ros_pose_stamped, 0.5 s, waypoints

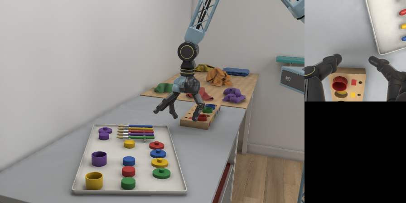R 555 -189 79, -1 0 -100, 86 -51 -1, 62, tips 0 -43 176, 30 123 158, 0 42 178, -30 119 162. Base. Camera 962 1182 510, -18 -95 -25, -98 18 4
pose: {position: {x: 0.5547, y: -0.1893, z: 0.0790}, orientation: {x: -0.868, y: -0.496, z: 0.005, w: 0.003}}
gripper: {position: 0.0623}
thumb: {thumb_x: 0.0000, thumb_y: -0.0434, thumb_z: 0.1759}
index: {index_x: 0.0303, index_y: 0.1230, index_z: 0.1582}
middle: {middle_x: 0.0000, middle_y: 0.0422, middle_z: 0.1779}
ring: {ring_x: -0.0303, ring_y: 0.1186, ring_z: 0.1624}
base: {forward: 0.0000, left: 0.0000, turn_left: 0.000}

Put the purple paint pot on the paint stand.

pose: {position: {x: 0.7155, y: -0.0637, z: 0.0829}, orientation: {x: -0.866, y: -0.499, z: -0.001, w: -0.001}}
gripper: {position: 0.0631}
thumb: {thumb_x: 0.0000, thumb_y: -0.0436, thumb_z: 0.1760}
index: {index_x: 0.0303, index_y: 0.1236, index_z: 0.1573}
middle: {middle_x: 0.0000, middle_y: 0.0428, middle_z: 0.1779}
ring: {ring_x: -0.0303, ring_y: 0.1241, ring_z: 0.1572}
